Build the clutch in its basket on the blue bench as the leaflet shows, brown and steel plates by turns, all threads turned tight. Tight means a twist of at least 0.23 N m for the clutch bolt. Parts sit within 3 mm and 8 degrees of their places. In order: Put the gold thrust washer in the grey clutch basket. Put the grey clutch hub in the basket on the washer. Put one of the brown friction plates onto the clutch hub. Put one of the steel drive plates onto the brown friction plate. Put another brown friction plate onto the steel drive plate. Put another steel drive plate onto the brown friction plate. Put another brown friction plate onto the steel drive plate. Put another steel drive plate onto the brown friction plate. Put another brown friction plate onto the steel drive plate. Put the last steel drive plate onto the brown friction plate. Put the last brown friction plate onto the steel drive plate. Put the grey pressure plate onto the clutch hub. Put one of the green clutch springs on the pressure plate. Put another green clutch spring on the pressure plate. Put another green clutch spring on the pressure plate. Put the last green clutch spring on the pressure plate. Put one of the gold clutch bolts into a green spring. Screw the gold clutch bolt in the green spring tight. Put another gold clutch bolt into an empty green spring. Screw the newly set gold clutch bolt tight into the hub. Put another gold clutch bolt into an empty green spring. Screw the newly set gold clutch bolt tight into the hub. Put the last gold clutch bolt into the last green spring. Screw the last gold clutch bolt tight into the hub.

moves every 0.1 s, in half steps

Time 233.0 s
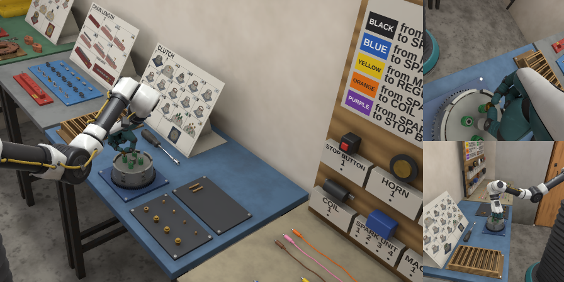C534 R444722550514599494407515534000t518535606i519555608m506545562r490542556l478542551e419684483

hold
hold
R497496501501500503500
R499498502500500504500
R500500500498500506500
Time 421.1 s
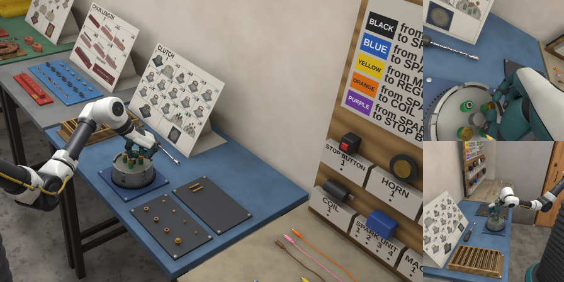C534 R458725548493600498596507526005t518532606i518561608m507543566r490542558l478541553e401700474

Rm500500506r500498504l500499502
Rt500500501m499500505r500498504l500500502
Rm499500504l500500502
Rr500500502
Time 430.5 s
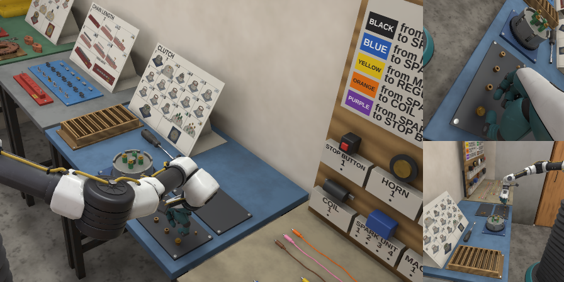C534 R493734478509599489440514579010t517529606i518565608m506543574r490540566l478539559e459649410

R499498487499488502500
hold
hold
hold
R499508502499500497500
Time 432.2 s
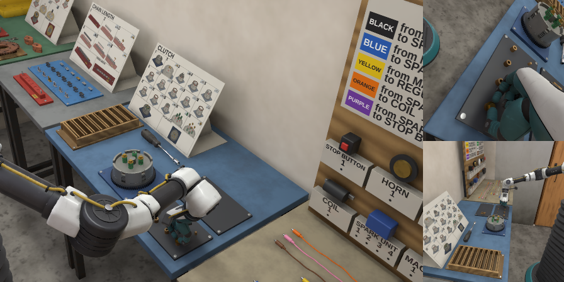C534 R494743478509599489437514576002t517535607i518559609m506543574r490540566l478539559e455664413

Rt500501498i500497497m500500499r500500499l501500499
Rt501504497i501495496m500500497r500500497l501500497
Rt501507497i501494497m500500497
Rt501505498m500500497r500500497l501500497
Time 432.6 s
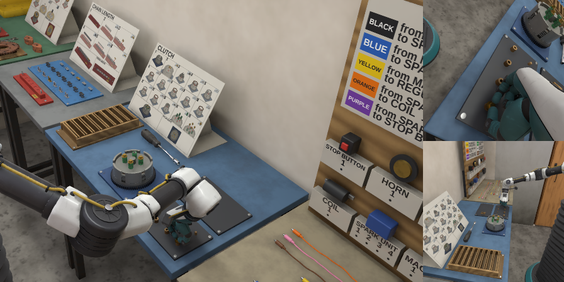C534 R494743477509599489437514576000t518535605i519557606m507543571r490540564l479539557e455664413

Rm500500497r500500497l501501498
Rt501506498i501494498m500500497r500500497l501501498
Rm500500497r500500497l500500498
R498494499m500500497r500500497l500500498
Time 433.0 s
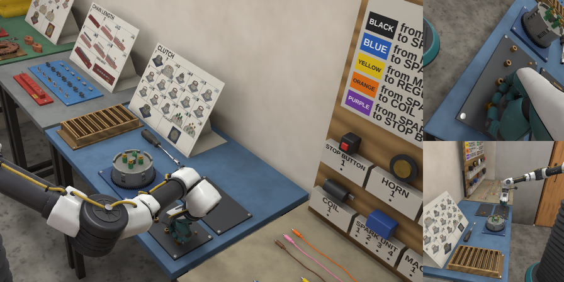C534 R494743478509599489437514576000t518535606i519556607m507543568r490540561l479540554e455664413

R498480499
R496462502t500507497i501493497m500500497r500501497l500501498
R487450517500498500500
R475448536500496500500
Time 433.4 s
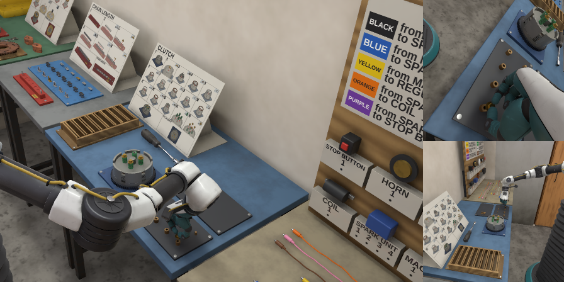C534 R493737479509599489437514576000t517535607i519556608m507543564r491541557l479540552e457658411

R460454562500492500500t501508496m500501499r499501499l500501499
R449462584498488499500
R442468596500488500500
R442470596500488500500m500501499r500502499
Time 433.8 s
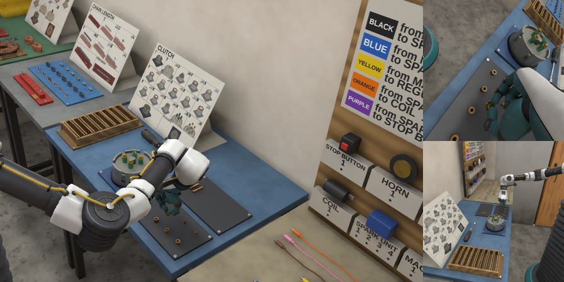C534 R484729494510599490431515571000t517535607i519556608m507544563r490542556l478541551e454668419

R443470594498488499500
R443470594498488499500
R443470594500488500500
R440470595500488500500
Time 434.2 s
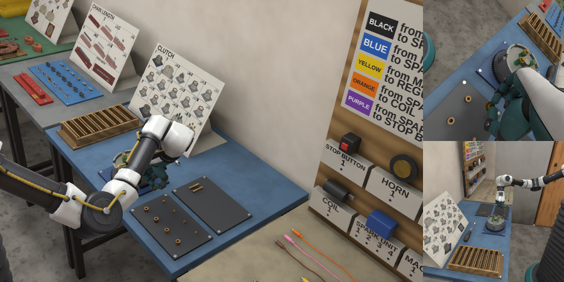C534 R472723515511599490425515565000t517535607i519556608m507545562r490543556l478541551e445683440

R443474594498488499500
R446478596499488497500
R451486599501488498500
R453492600501488498500
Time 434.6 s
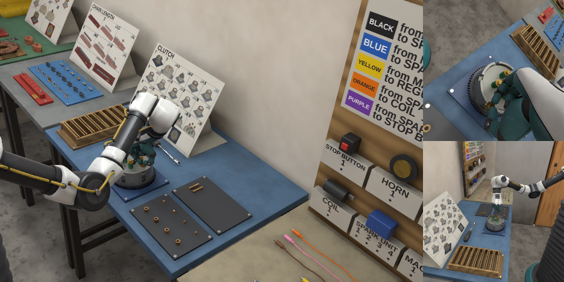C534 R461720535512599491420515558000t517535607i519556608m507545562r490543556l478541551e433686465

R455498601500488500500
R458502596500488500500
R468506570501490498500
R480510539
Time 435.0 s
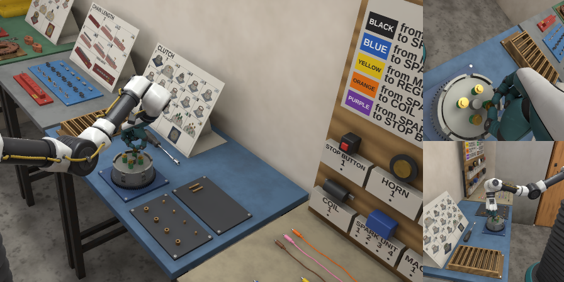C534 R452721555513599491415515551000t517535607i519556608m507545562r490543556l478541551e422677486

R491508514501498498500
R497502501
hold
R498496499501500498500
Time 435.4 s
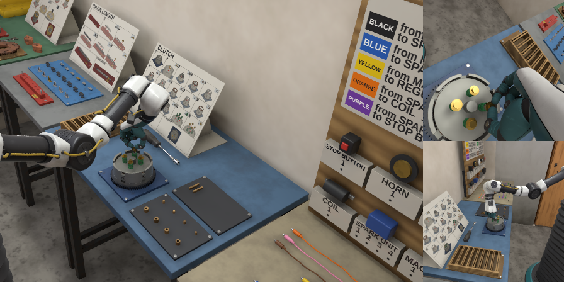C534 R452722557513599492415516550000t517535607i519556608m507545562r490543556l478541551e421676488

hold
R496496500
R497498498502500504500
R497498498503500507500
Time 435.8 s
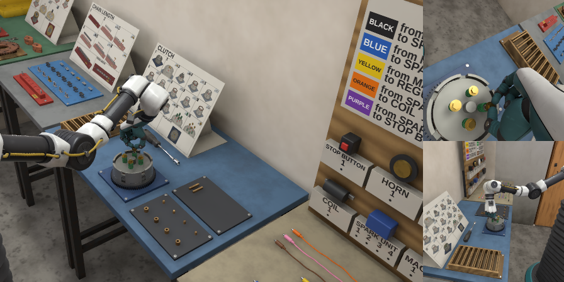C534 R452722557513599492415515550000t517535607i519556608m507545562r490543556l478541551e421676488

R498500496501500506500
R497500498501500503500
R497502498
R498500499
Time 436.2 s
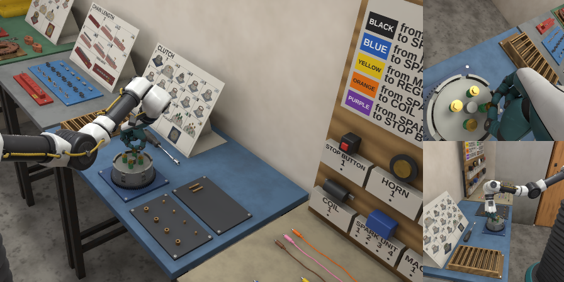C534 R452723557510599493414512550000t517535607i519556608m507545562r490543556l478541551e422675488

R497500498
hold
hold
hold
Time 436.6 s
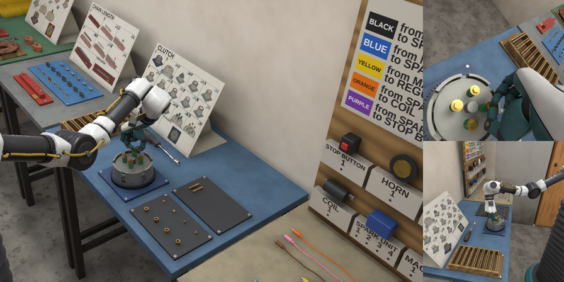C534 R452724557510599493414512550000t518535607i519555608m507545562r490543556l478541551e422675488

R497498498
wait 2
R498498499500522500500t501511494i502491494
R498498499500548500500i502490494
R501498498500574500500
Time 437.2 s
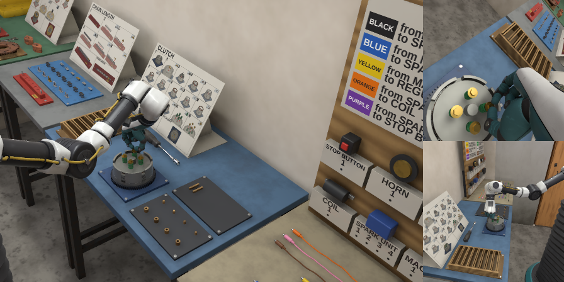C534 R452724557508599491428512568000t517535607i519555608m507545562r490543556l478541551e422679485

R501498498500594500500
R502498497502606501500
R500498496502608501500
R499500497500606500500
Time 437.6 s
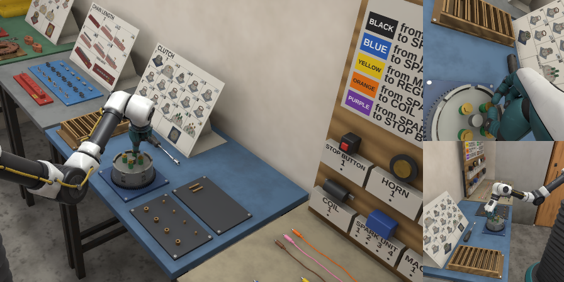C534 R452724556499599488494512599000t517535607i519555608m507545562r490543556l478541551e418692474

R500500496500608500500
R499498494501608498500
R499498494501608498500
R498498496500608500500
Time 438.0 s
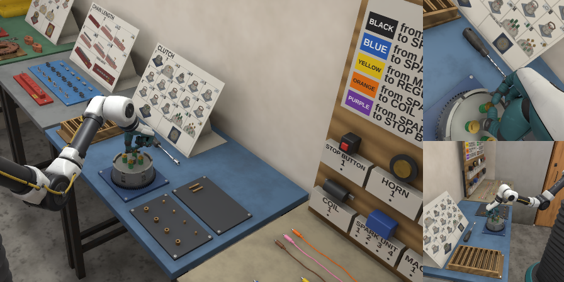C534 R453724556491599493565512575000t517535607i519555608m507545562r490543556l478541551e407698473

R498498496498608499500
R496498495498608499500
R496498495498606499500
R496498495500606500500
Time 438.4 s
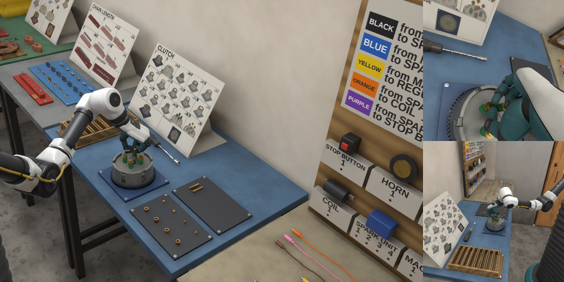C534 R452724555487599501599512508000t517535607i519555608m507545562r490543556l478541551e398695482

R495498497500604500500
R495498497498586499500
R495498497498564499500t501509495i502492495
R497496498500534500500t500503499i500497499
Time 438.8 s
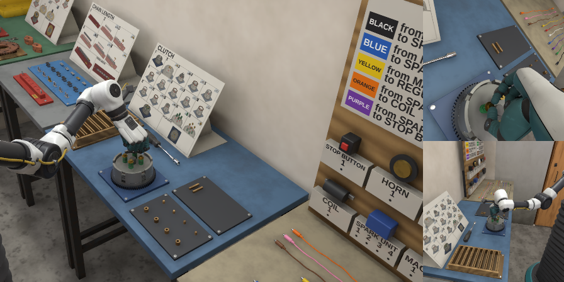C534 R452724555490599508588512455000t518535607i519555608m507545562r490543556l478541551e398686491

R497496498499514502500t500499500i500501500
Rt500497500i499503500
Rt500495501i499505500
Rt500497500i499506500m500499502r500499502l500499501
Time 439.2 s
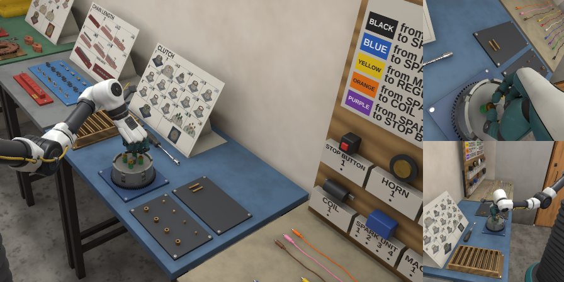C534 R452724555490599507587513452006t517531607i518559608m507545562r490543556l478541551e398685492

Rt500499500m500499507r500498504l500499503
R497496498501494498500t500501499m500499509r500497505l500499503
R497498501498462499500m500499507r500499506l501499506
R496500502496428500500m500500505l500500504
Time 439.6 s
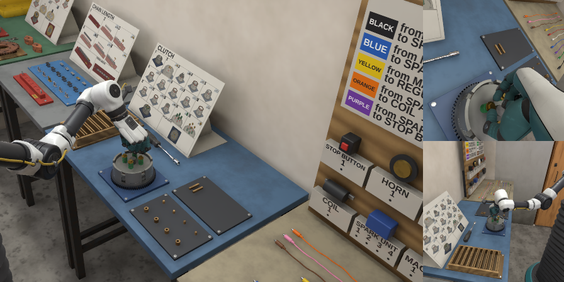C534 R451724555489599504594512469006t517532606i518562608m507543572r490540562l479540556e397687491

R499498502497402498500r500500504l500500503
R500496500499388497500l500500502
R500496500501380498500r500500502
R501496503501378498500r500500501
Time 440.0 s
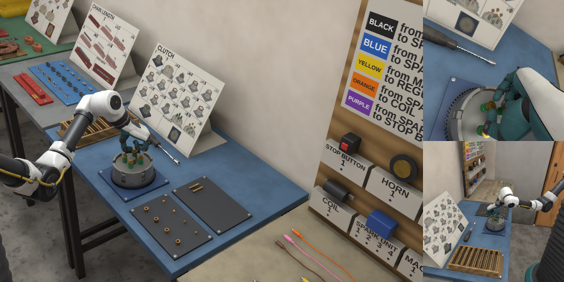C534 R452724555490599494587511548006t517532606i518562608m507544573r490540566l478540559e399697480

R500496504501378498500
R498496503503380499500l501499501
R496496502503378499500
R494496501503378499500
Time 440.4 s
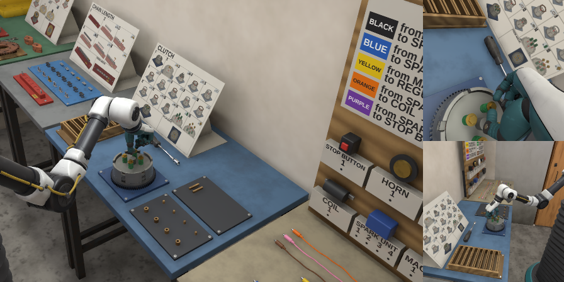C534 R452725556500599490519510598006t517532606i518562608m507544573r490540566l479539560e410698472

R494494501503384502500m499500501
R496494500502388504500t500503500i500496500
R497494501502392504500t500505500i500495500
R496494500502394504500i500495500
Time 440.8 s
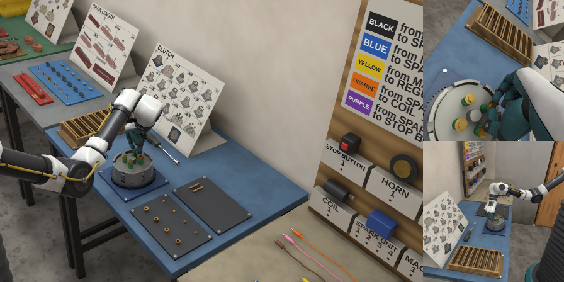C534 R452724557506600493442509581002t517534607i518559608m506543574r490540566l479539560e421688476

R496494500501404503500t500498500i500497500
R494496498501420503500t501501498i501497498m500500499r500500499l500500499
R494496498501434503500m500500498r500500498l500500498
R495494497500466500500t501504498i501496498m500500497r500500497l500500498
